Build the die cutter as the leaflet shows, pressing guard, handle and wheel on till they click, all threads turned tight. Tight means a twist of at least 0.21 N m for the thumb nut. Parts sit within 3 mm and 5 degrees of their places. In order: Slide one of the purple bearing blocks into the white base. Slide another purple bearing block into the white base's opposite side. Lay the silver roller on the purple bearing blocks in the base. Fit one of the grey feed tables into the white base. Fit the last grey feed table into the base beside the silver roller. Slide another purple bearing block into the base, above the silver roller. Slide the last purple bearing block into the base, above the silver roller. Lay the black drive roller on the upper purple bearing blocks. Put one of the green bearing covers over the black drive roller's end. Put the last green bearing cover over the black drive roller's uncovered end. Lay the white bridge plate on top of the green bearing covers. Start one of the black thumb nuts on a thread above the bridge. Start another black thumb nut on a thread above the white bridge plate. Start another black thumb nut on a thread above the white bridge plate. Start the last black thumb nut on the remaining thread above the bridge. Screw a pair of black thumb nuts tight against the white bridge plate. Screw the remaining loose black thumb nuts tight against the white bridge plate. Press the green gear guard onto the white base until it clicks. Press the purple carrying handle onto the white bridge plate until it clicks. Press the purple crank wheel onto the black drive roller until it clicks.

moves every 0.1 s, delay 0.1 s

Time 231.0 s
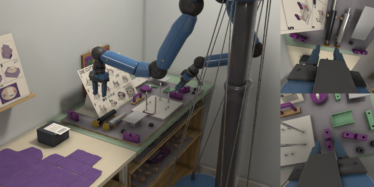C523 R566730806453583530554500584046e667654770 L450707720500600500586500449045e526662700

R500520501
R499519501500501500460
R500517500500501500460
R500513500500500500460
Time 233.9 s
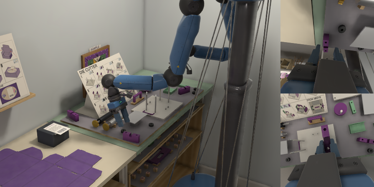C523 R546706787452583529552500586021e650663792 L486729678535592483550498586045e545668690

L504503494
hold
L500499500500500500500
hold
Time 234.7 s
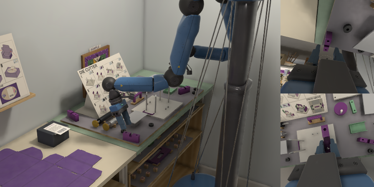C523 R546707787452583529552500586021e650663792 L488731676537591483542500591045e546668689

R500504500
R500504500
R500505500
R500505500
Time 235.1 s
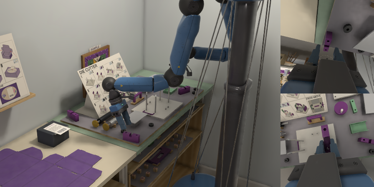C523 R546709787452583529552500586021e651663792 L488731676537591483542500591045e546668689

R500504500
R500504500
R501504499
R501504499
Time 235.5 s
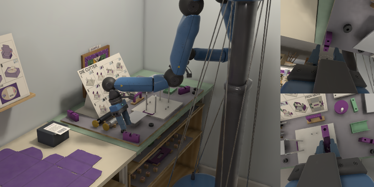C523 R545711787452583529552500586021e651663792 L488731676537591483542500591045e546668689

R500505500
R500505500
R500503500
R500501500
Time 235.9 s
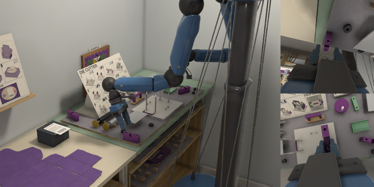C523 R546713787452583529552500586021e651663792 L488731676537591483542500591045e546668689

hold
hold
R500508500 L500508500
R500516500 L500517500
R500522500 L500521500
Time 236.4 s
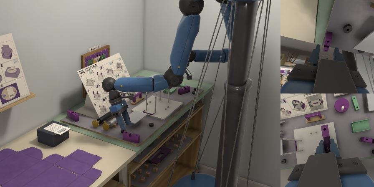C523 R546715787452583529552500586021e651663792 L488732676537591483542500591045e546668689

R500526500 L500520500500500500460
R500529500 L500517500500500500460
R500529500 L500514500501500500460
R501525500 L500508500
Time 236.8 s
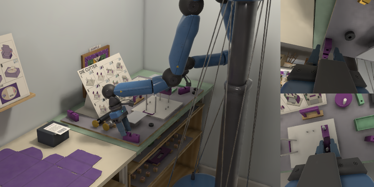C523 R545726787452583529552500586021e649663791 L488741676537591483542500591045e544668689

R501521500500500500517 L500502500500500500461
R501517499
R500513499
R500507500
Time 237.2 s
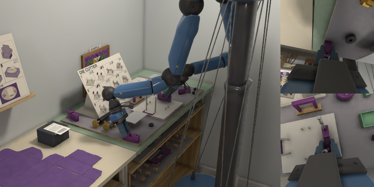C523 R546736787452583529552500586031e647664791 L488743676537591483542500591021e543668689

hold
hold
hold
hold
R501484500499500500500 L500488500500503500500
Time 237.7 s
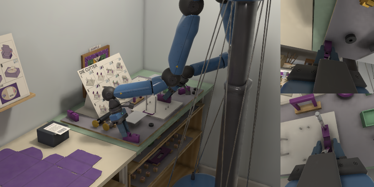C523 R545738787452583529552500586038e647664791 L488743676537591483542500591021e543668689

R500467501498500500500 L500477500500507501500
R496456503493499499500 L502477503500516501500
R493451508489499500500 L505482506501525501500
R500456524493500503500 L506485510502529501500
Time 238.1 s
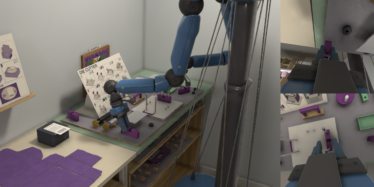C523 R544723788452585522551507586038e650663789 L488735677532592477558500581021e547668690

R510469539499501506500 L508485514502529501500
R525489543504501505500 L510485518502529501500
R537506540507501502500 L512485521502529501500
R539517531506501497500 L513485523502529500500
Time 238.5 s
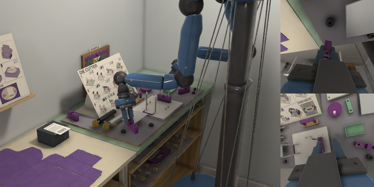C523 R551713804447582522551510585038e659659775 L492728684518593469588499548021e559670690

R535522521504501494500 L514486525502530500500
R528521513502500492500 L514486527502530500500
R522516508500499492500 L514486529501529500500
R513509504 L515486530501529500500
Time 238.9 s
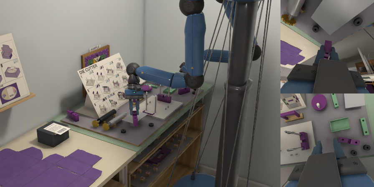C523 R566722812455585526552502586038e660655759 L498722695502594466600499503021e571669687

R505503501500500498500 L516486530502529500500
L516485531502529500500
L517485532501529501500
L517486532500530501500
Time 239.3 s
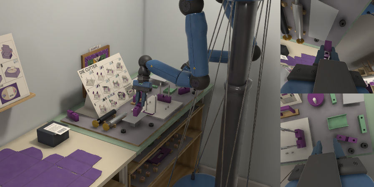C523 R568723813457587525551501586038e659655756 L505715709486595470591500459021e577668680

L516487531500530500500
L515487531500529500500
L516487531500529501500
L516488531500529501500
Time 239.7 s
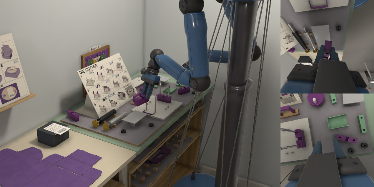C523 R568723813457587525551500586038e659655756 L513709723473594479563501422021e576667672

L516489530500529501500
L515490529500529501500
L514491528499530501500
L513493526499530502500
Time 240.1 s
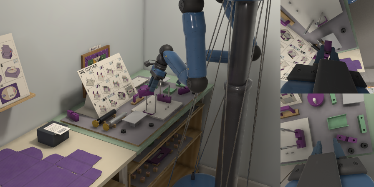C523 R568723813457587525551500586038e659655756 L520704736465593493522501403021e572666668

L513496523500529502500
L511499519500529502500
R500500500 L509501516500529502500
L507503512500526502500
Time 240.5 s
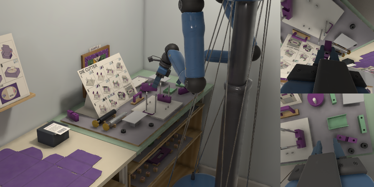C523 R568723813457587525551500586038e659655756 L525703745462592509477500403021e569666666

L504505508501522501500
L502509504501515501500
L501511502500508501500
L501507500500503500500
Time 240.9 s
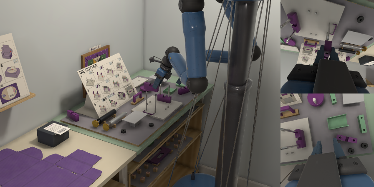C523 R568723813457587525551500586038e659655756 L527706748464591520450500413021e571664661

L500502500
hold
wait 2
L500501500500501501500
L499503501
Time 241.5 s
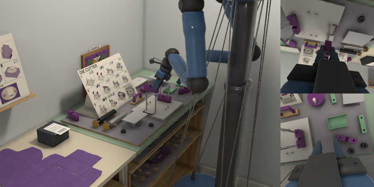C523 R568723813457587525551500586038e659655756 L527707748465591521449500414021e571664661

L499504501
L500504500
L500504500
L500505500
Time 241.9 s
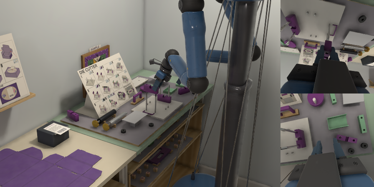C523 R568723813457587525551500586038e659655756 L526709749465591521448499414021e571664661

L500505500
L500505500
L500504500
L500504500
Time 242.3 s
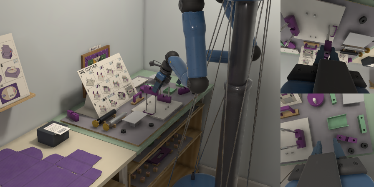C523 R568723813457587525551500586038e659655756 L526711749465591521448500414021e571664660

L500504500
L500504500
L500505500
L500504500
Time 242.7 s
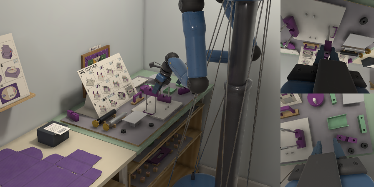C523 R568723813457587525551500586038e659655756 L526713749465591521448500414021e571664660

L500502500
hold
hold
L502502501
hold
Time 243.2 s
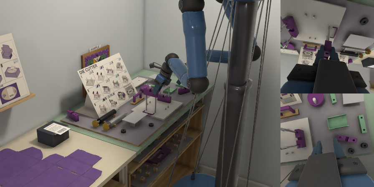C523 R568723813457587525551500586038e659655756 L526714749464591521448500414021e571664660

L498501501
L496499499
L499499498
L502499498
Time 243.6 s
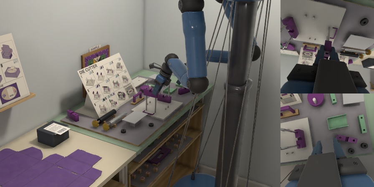C523 R568723813457587525551500586038e659655756 L526715749465591521448500415021e572664661

L501499500
L499500503
L498499500
L499499497
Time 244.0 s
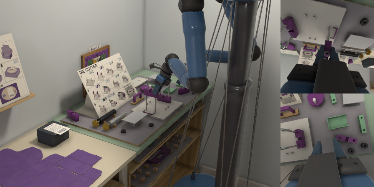C523 R568723813457587525551500586038e659655756 L526715749465591521448499414021e571664660

hold
L500500500
hold
L500500500
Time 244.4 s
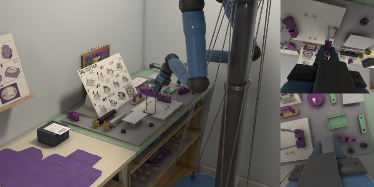C523 R568723813457587525551501586038e659655756 L526715749465591521448500414021e572664660

hold
hold
L500508500
L500516500
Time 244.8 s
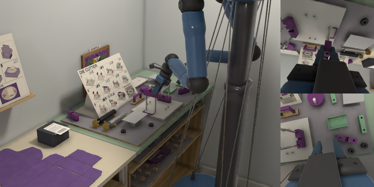C523 R568723813457587525551500586038e659655756 L526715749465591521448500414021e571664660

L500522500
L500526500
L500529500
L500529500
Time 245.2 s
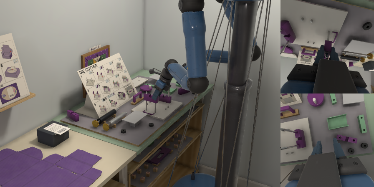C523 R568723813457587525551500586038e659655756 L526724749465591521448499414021e571664661

L500525500
L500521500500500500517
L500517500
L500512500
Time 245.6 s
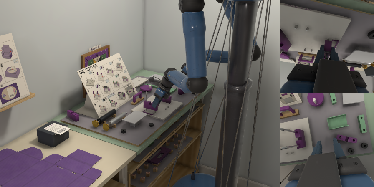C523 R568723813457587525551500586038e659655756 L526736749464591521448499414021e571665662

L501506499
hold
hold
L500500500
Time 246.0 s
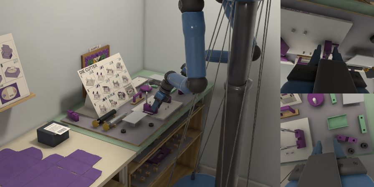C523 R568723813457587525551500586038e659655756 L527739749464591521448499414038e570665663

hold
hold
L500485500
L500469500500499499500
L498457501502494497500
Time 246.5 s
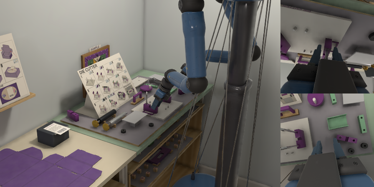C523 R568723813457587525551500586038e659655756 L526735749465591521448500414038e571665662

L495451500505488496500
L487450500506481493500
L476455499506474491518
L464472493506468490500
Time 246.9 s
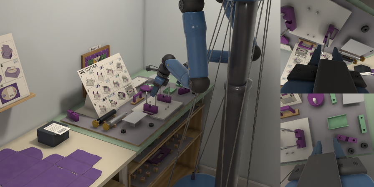C523 R568723813457587525551500586038e659655756 L522714749468593520469510405038e573665663

L456491487505465489500
L453505479503463488500
L453513472501463489500
L455518469500463489500
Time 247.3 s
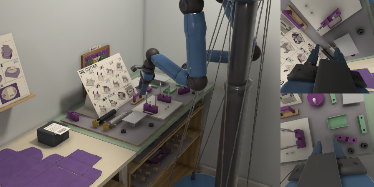C523 R568723813457587525551500586038e659655756 L503711742476597511524517405056e574668677

L458522469499464489500
L459525470499467490500
L461527473499470491500
L466525477499477492500
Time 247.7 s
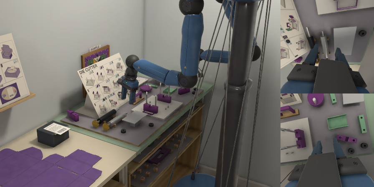C523 R568723813457587525551500586038e659655756 L485721728490599502571509430056e563670689

L472522480499485493500
L479517484500490495500
L485512487500493497500
L492506493
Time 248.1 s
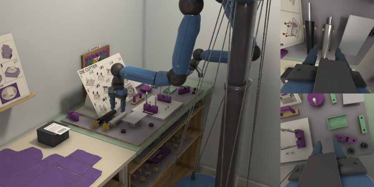C523 R568723813457587525551500586038e659655756 L473730720500600500585501448056e550669694

L498502498
hold
hold
L500509500
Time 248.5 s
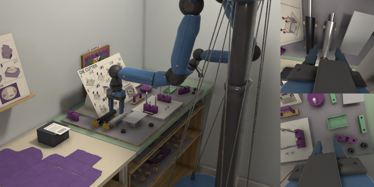C523 R568723813457587525551500586038e659655756 L472731719500600500586500449056e548668695

L500519500
L500524500
L500524501500501500460
L501520501500501500460
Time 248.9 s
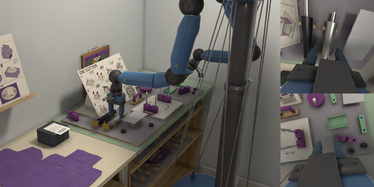C523 R568723813457587525551500586038e659655756 L472739719500600500586500449056e548668695

L500515500500500500460
L500508500
L500502500500500501460
L500500500500500501465
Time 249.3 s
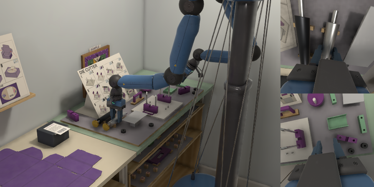C523 R568723813457587525551500586038e659655756 L472745719500600500586500448032e546668695

L500500500500500500500
hold
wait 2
R494501512499501498500 L502485501500499500500
R487502525497501495500 L504469505501498500500
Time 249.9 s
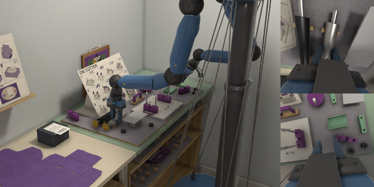C523 R568723813457587525551500586038e659655756 L472745719500600500586500448031e546668695

R482504535495502492500 L511458514502497500500
R480505541495502491540 L520453523503496499500
R479505545494502490540 L527454529503496499500
R478505546493502489540 L532458532503496499500
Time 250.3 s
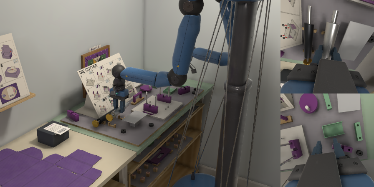C523 R560725827467592521554500584038e640665763 L477729725500600503588501452031e552669694

R478505546493502488540 L537463534503496499500
R478504546493502488540 L539466534503496499500
R478504545493502489539 L541471534503497499500
R478504543493502490500 L543475535502497499500
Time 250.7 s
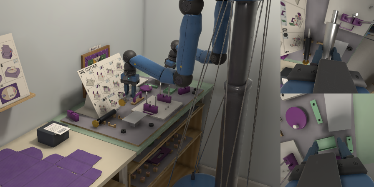C523 R550727848484598511556500583070e616670784 L493713739501600506591502458031e558669692

R481503538494502492500 L545480536
R484503532496502494500 L546485536501500499500
R488503525497501496500 L546494536501502499500
R491502518498501497500 L545505535499503500500
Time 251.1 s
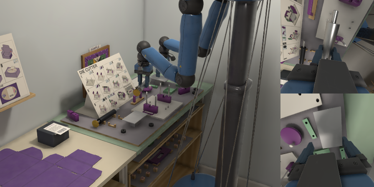C523 R542729865497600502558500581094e597664805 L512705755502600508592501461031e561670691

R495501509 L538522529497505501500
L528536522497507501500
R500499500 L517541513497507501500
L508539506497505501500
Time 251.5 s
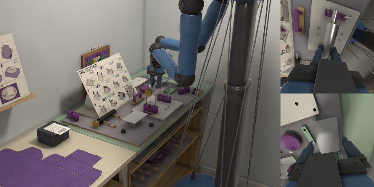C523 R539730870500600500559500581094e592661811 L529715767501600504589501454031e561669693

L503532502498504501500
L500523500
L500511500
hold
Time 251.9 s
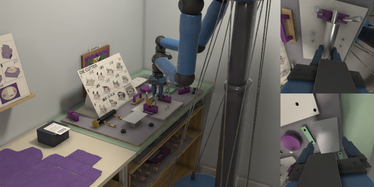C523 R539730870500600500559500581094e592661811 L531731769500600500586500449031e560669694

hold
hold
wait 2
L500499500
L500500501
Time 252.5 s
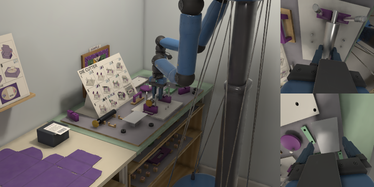C523 R539730870500600500559500581094e592661811 L531732769500600500586500449031e560669694

L501501501
L501502500
L500503500
L500503500
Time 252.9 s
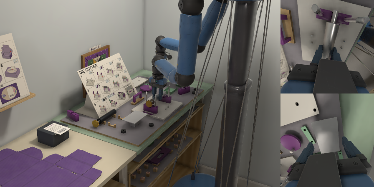C523 R539730870500600500559500581094e592661811 L531733769500600500586500449031e560669694

L500502500
L501502500
L501503500
L500503500
